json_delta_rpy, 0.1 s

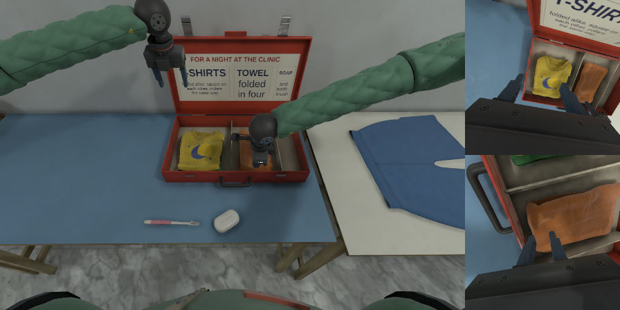R 610 -90 85, 21 0 -98, 98 0 21, 28. L 773 202 310, 14 0 -99, 0 -100 0, 72. Base. Head 0 50. Camera 142 1 687, 64 0 -77, 0 -100 0

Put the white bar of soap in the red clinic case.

{"right": {"position": {"x": -2.9, "y": 0.6, "z": 9.4}}}
